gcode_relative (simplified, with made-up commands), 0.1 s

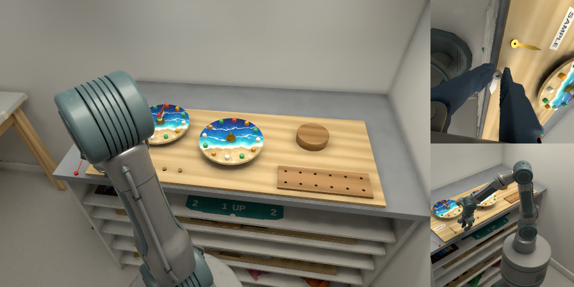R 349 280 55, 29 -1 -96, 96 -3 29, 17. Base. Camera -201 -171 789, 68 19 -71, 21 -98 -5

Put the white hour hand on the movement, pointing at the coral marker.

G91 G1 X0.3 Y0.2 Z-0.2 A0.0 B0.0 C0.0 S16.1
